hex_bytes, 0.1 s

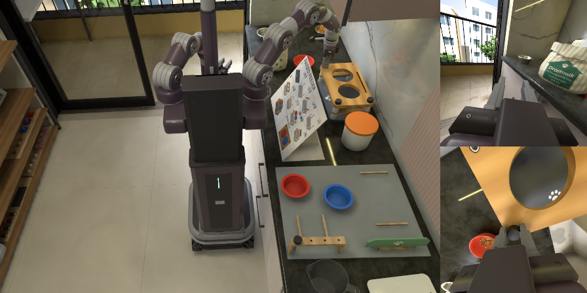R 506 1131 1489, 1 100 0, -17 0 -99, 28. L -8 1207 1637, 45 0 89, 89 1 -45, 36. Base. Camera 1260, -3 77 64, 100 4 0

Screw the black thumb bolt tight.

80A7FB8007FD800AA7FF18008008008008008009CC800800800
